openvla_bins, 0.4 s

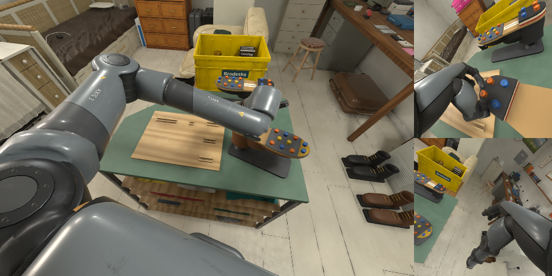R 477 -129 210, 0 61 79, 36 -74 57, 96, tips 17 -13 122, 29 106 123, 6 107 125, -18 107 121. L 115 -54 621, 0 60 80, 43 72 -54, 10, tips 16 -26 107, 25 -62 109, 6 -44 66, -13 -42 58. Base. Head 21 53. Camera 1370, 0 -61 -79

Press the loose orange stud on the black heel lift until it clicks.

128 128 128 128 128 128 255 128 128 128 128 128 128 128 128 128 128 128 128 129 122 118 128 128 128 23 128 126 128 128 128 128 128 128 133 128 129 133 128 128 128 128 128
